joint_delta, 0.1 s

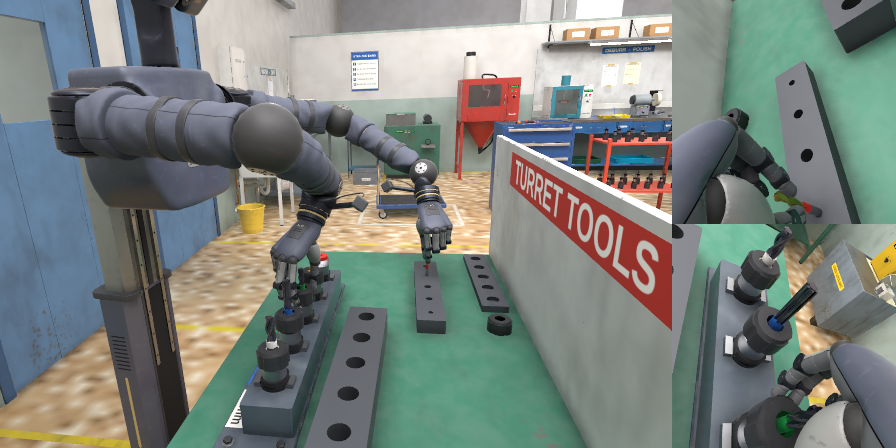R joints 87 11 -113 105 97 -101 -153, 358 -83 122, 0 0 -100, -37 -93 0, 47, tips 15 13 124, 24 74 126, 6 76 126, -10 40 66, -22 39 59. L joints 79 49 -106 76 126 -42 -66, 575 245 86, 1 0 -100, -34 94 -1, 2, tips 15 -33 124, 16 -56 126, 6 -44 74, -10 -40 67, -21 -39 60. Torso joints 811. Base. Camera 646 -811 494, -27 92 -29, 96 27 -4

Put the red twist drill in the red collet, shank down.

R490512514480530506551482t501517498i499493499m500492498r500500497l501500497 L501500500501499500501498t499497500i501505499m500500499r500500500l500500500 B500500500
